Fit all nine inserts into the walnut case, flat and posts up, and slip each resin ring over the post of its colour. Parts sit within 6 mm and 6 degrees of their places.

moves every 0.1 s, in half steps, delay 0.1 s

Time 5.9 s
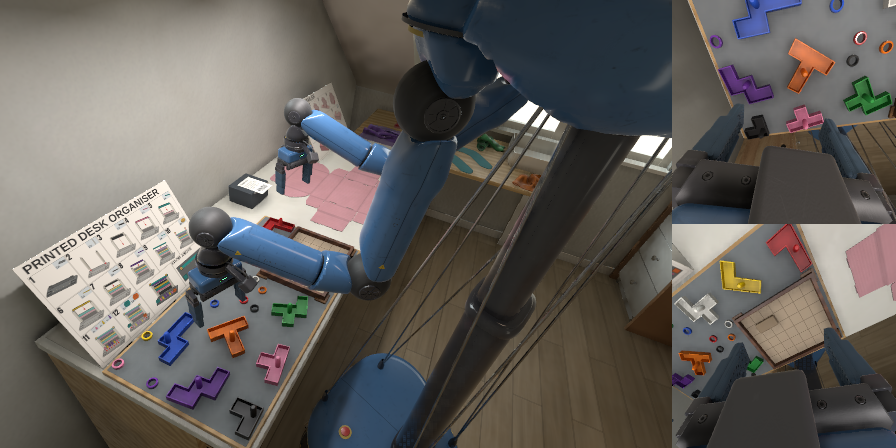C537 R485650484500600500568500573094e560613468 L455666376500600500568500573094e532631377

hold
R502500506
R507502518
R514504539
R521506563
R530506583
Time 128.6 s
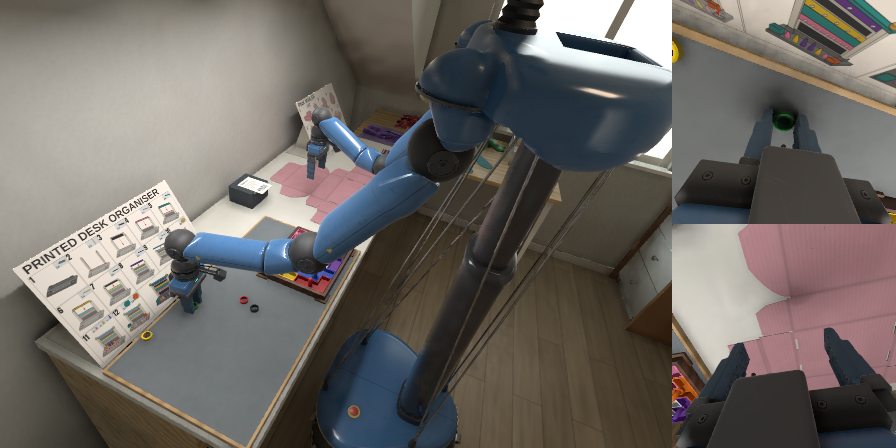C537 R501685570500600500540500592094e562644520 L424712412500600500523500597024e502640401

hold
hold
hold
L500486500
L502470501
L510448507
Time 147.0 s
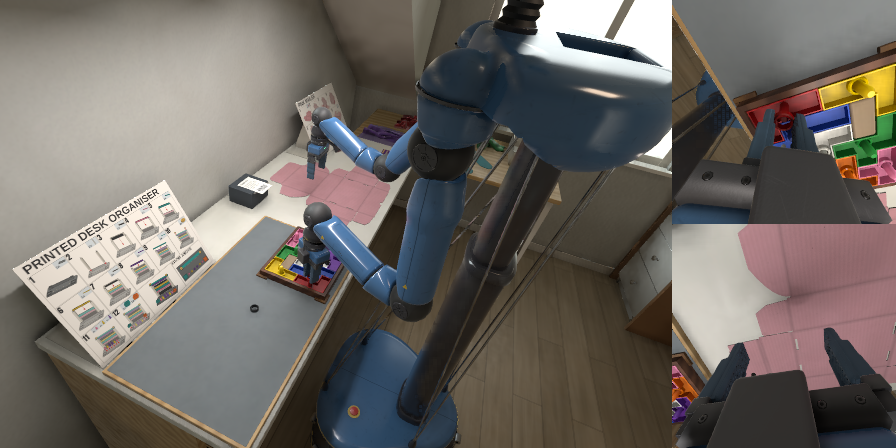C537 R501685570500600500540500592094e562644520 L505702439500600500440500580024e562655385

L500520500500500500510
L500512500500500500508
L500508500
hold
hold
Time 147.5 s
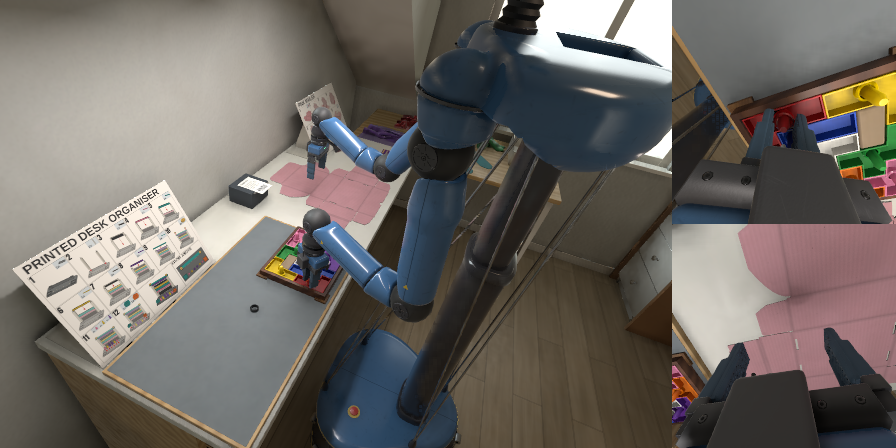C537 R501685570500600500540500592094e562644520 L505706439500600499440501580033e563655385

hold
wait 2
L500476500
L499458498500502500510
L484464489500510500500
L466478480500518500500
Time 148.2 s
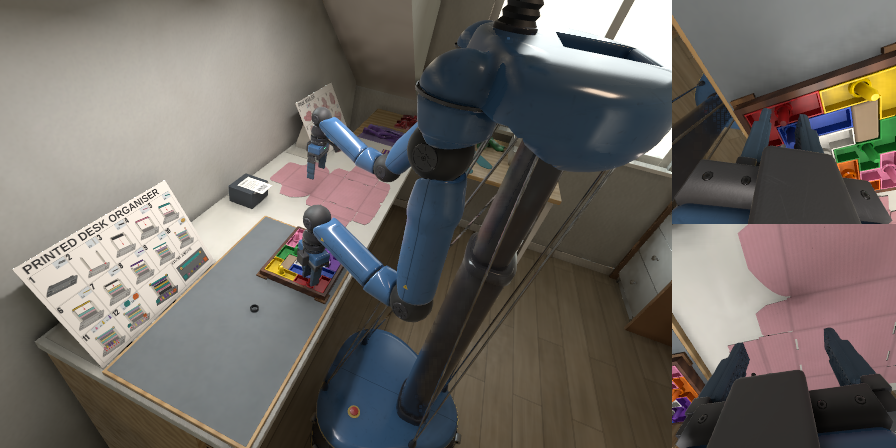C537 R501685570500600500540500592094e562644520 L504701438500600500442500581032e562655386

L449488468500526500500
L439496461500532500500
L435500460500534500500
L435500458500534500500
L435500458499536502500
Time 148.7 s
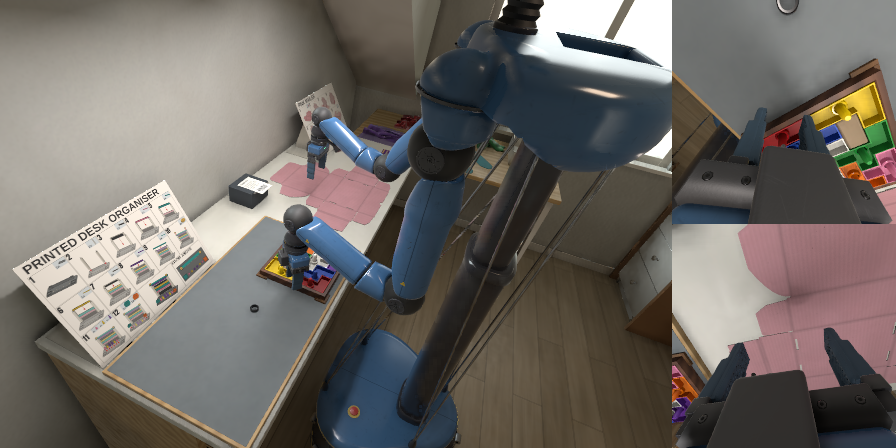C537 R501685570500600500540500592094e562644520 L489699429501600500466500594042e556656392

L435500458499536502500
L435500458499534502500
L437500460499534502500
L446508465498530499500
L458514473498522499500
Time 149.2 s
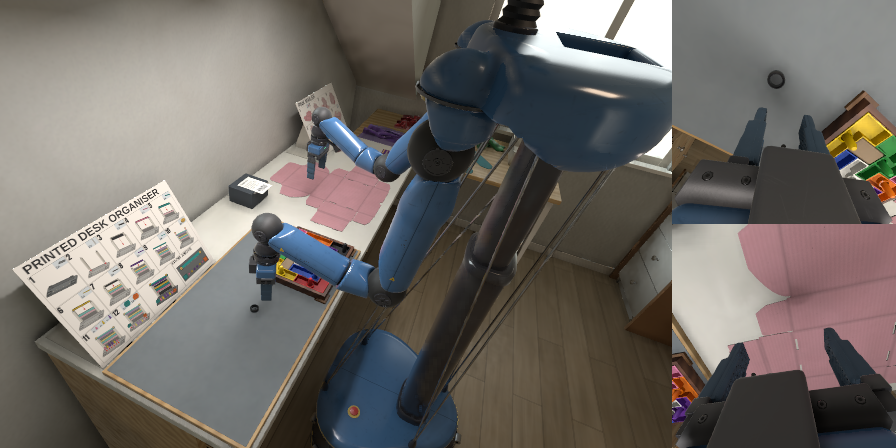C537 R501685570500600500540500592094e562644520 L471699418500600501498499600042e545656395

L475518484499512502500
L490520493
L498516499
L500508500
hold
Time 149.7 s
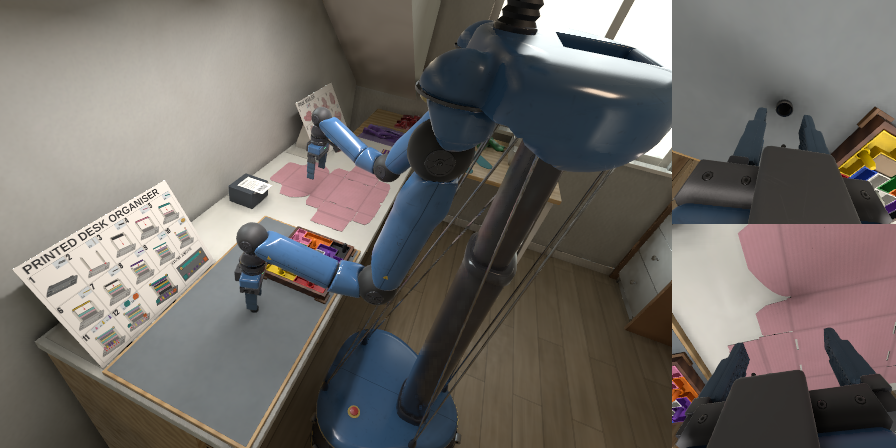C537 R501685570500600500540500592094e562644520 L466704415500600500506500600042e544655396

L500500500
hold
hold
L502510501
L502522501
L500528500
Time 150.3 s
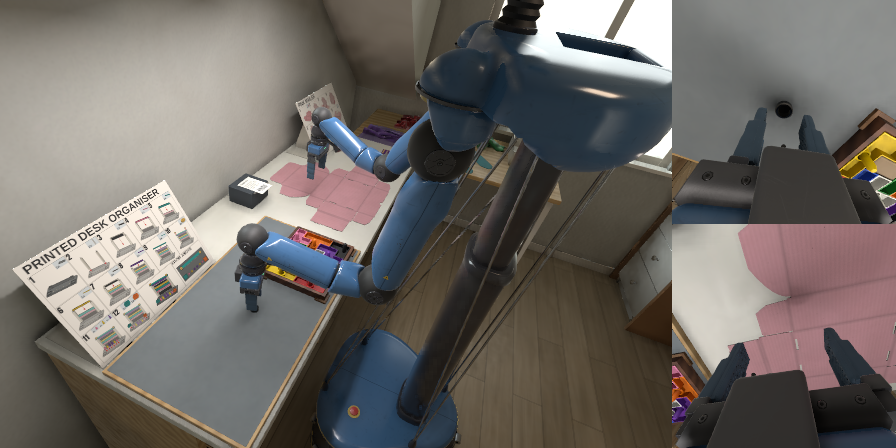C537 R501685570500600500540500592094e562644520 L467706415500600500506500600042e544656395

L500530500500500500460
L500524500500500500460
L500514500500500500460
hold
L500500500500500500463
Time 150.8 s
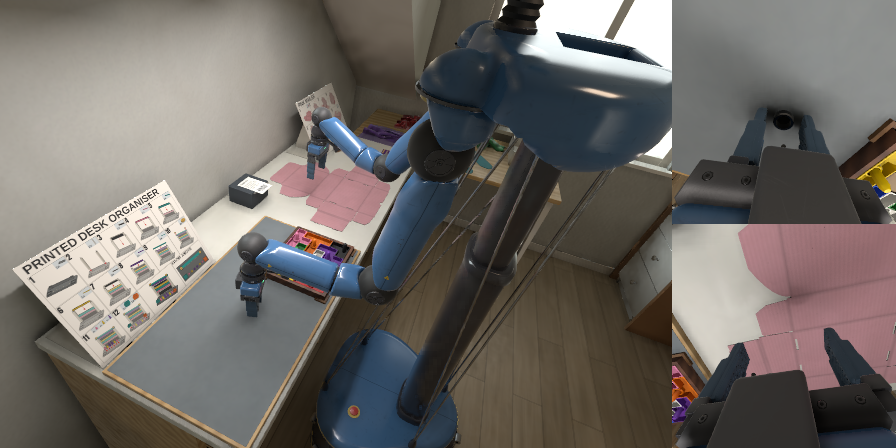C537 R501685570500600500540500592094e562644520 L466712415500600500506500600030e544656395

hold
hold
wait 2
L502488501
L502472501
L507452506
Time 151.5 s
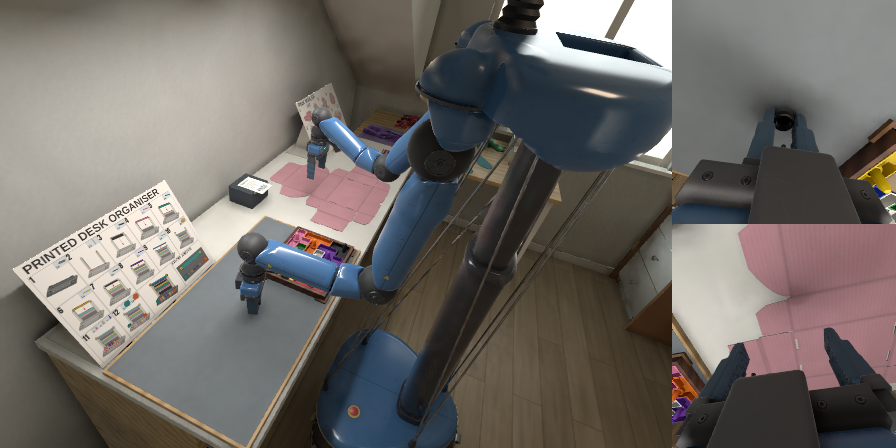C537 R501685570500600500540500592094e562644520 L466710415500600500506500600024e544656395

L516438517
L539450539
L559474561
L570490573
L572498574
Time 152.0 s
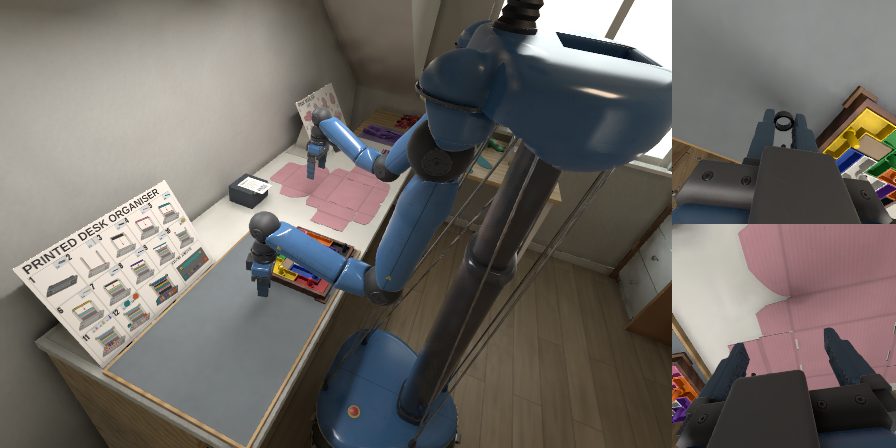C537 R501685570500600500540500592094e562644520 L476699425500600500506501600024e550656395

L570500573
L570502573
L571502576
L571500576
L571500576
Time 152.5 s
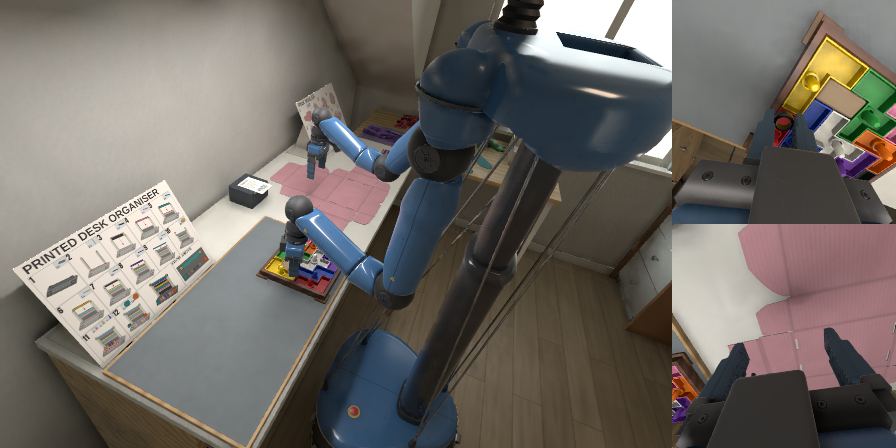C537 R501685570500600500540500592094e562644520 L496699445500600499506501600024e554656393

L571500576
L571500576
L571500576
L571502576
L569500575
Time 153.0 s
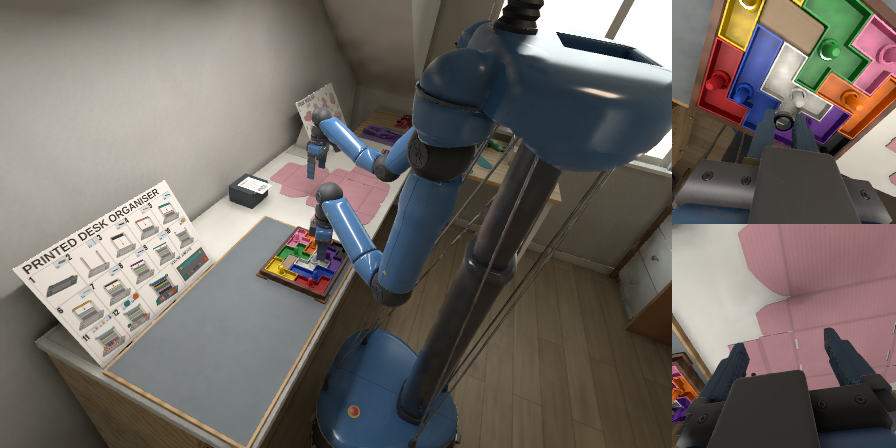C537 R501685570500600500540500592094e562644520 L515698466499600499506501600024e552656397

L565500569
L557500561
L541500546
L526500531
L516502517
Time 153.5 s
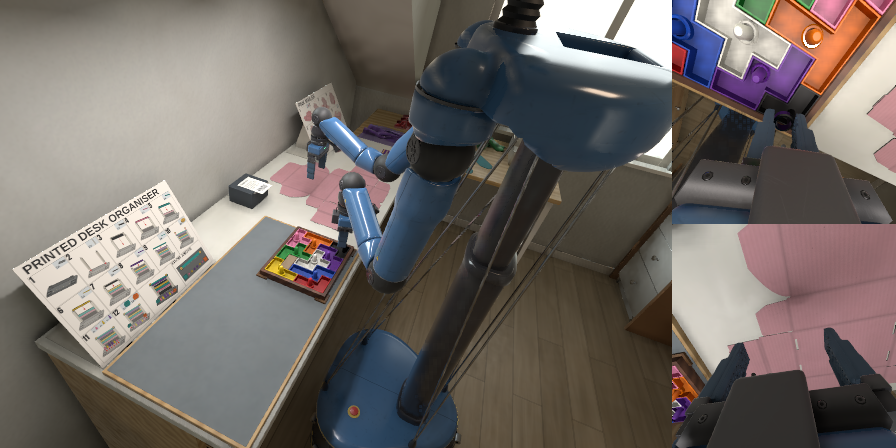C537 R502685570500600500540500592094e562644520 L530698481500600500506500600024e550655406

L510502509
hold
hold
hold
L502506499
L502514499
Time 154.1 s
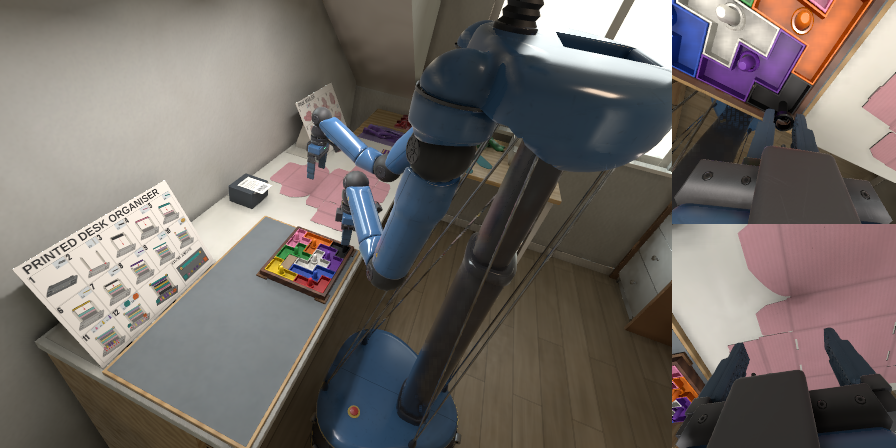C537 R501685570500600500540500592094e562644520 L532699483500600500506500600024e550655407

L502520499
L500522500
L500522500
L500520500500500500510
L500514500500500500508
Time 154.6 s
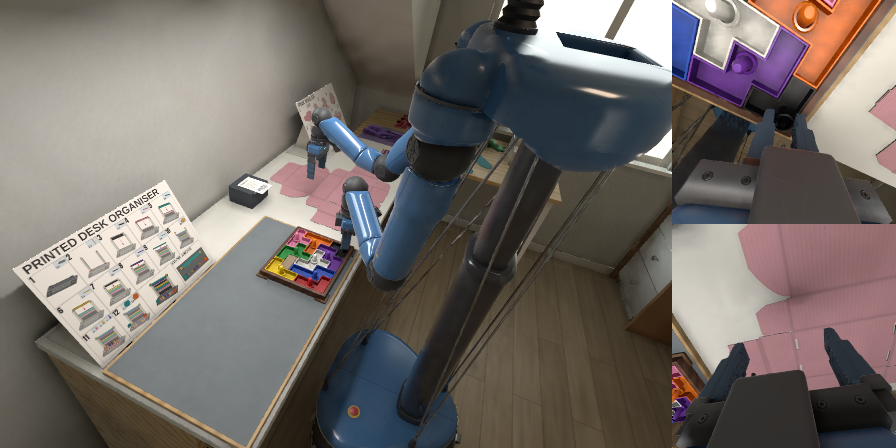C537 R501685570500600500540500592094e562644520 L532705483500600500506500600024e551655406

L500508500
hold
hold
hold
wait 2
L501478498
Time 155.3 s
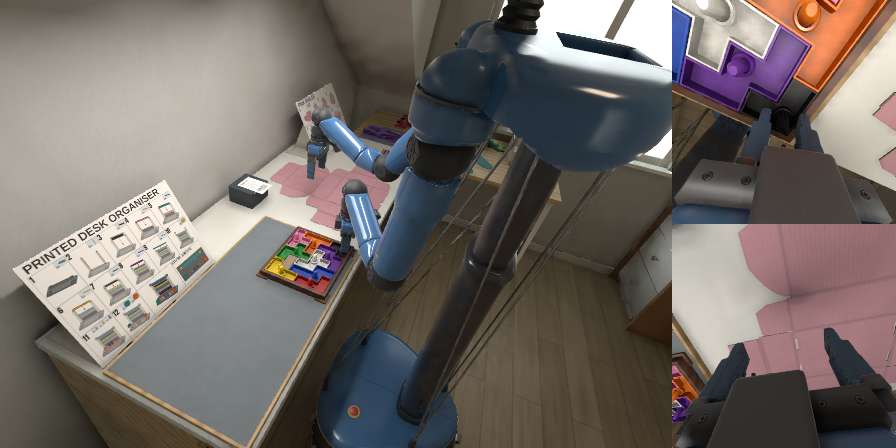C537 R501685570500600500540500592094e562644520 L532706483500600500506500600032e551655406

L497456497500500500518
L482456484
L462466468
L440478451
L424488440
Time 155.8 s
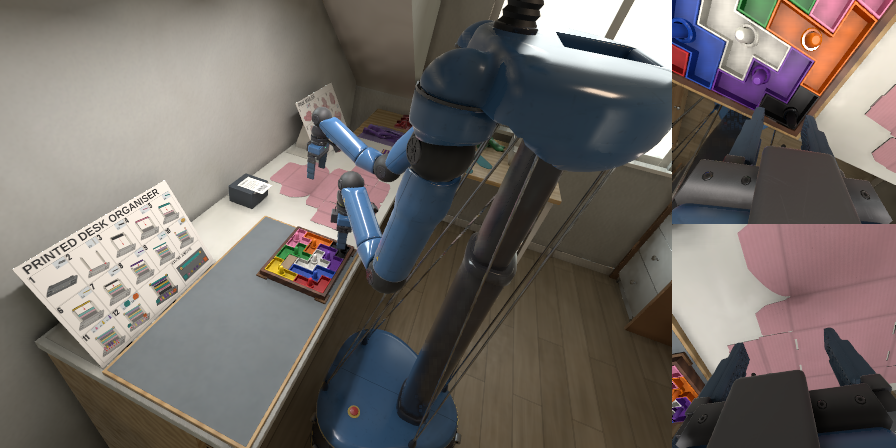C537 R502685570500600500540500592094e562644520 L524697477500600500506500600050e550655403

L419490434
L419492434
L417492434
L418490434
L417490434
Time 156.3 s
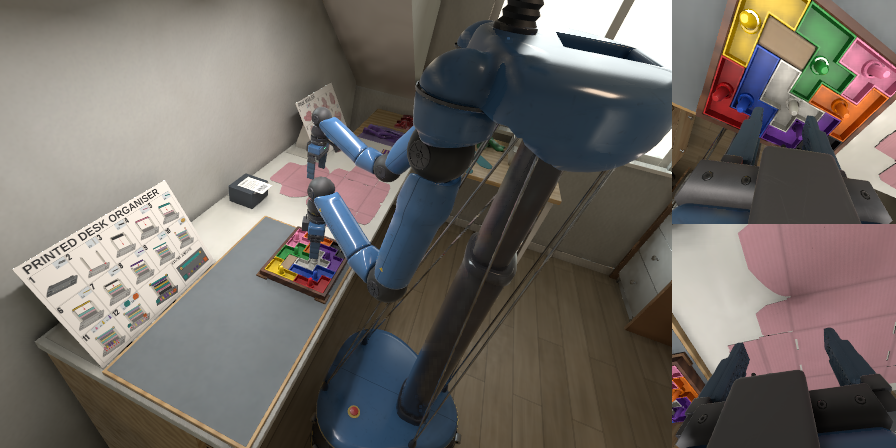C537 R501685570500600500540500592094e562644520 L502694458501600500506500600050e550656398

L417492434
L417492434
L417492434
L417490436
L417490436
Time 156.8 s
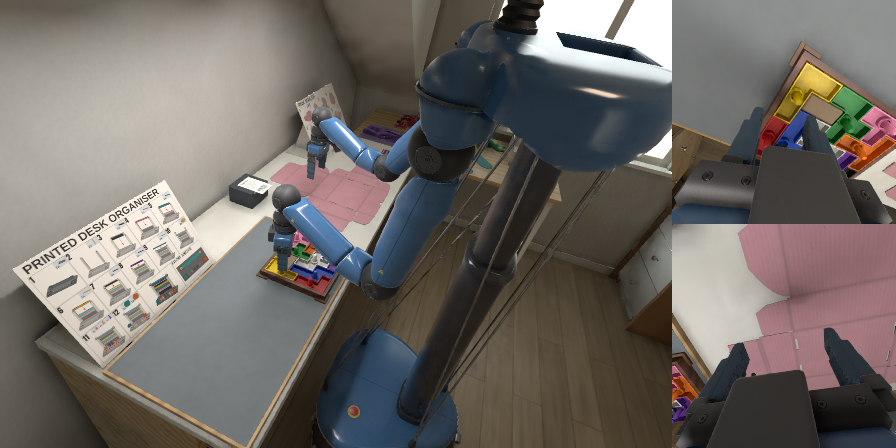C537 R501685570500600500540500592094e562644520 L479692440501600500506500600050e544655399

L416490433
L416492433
L417492434
L419490436
L427490443
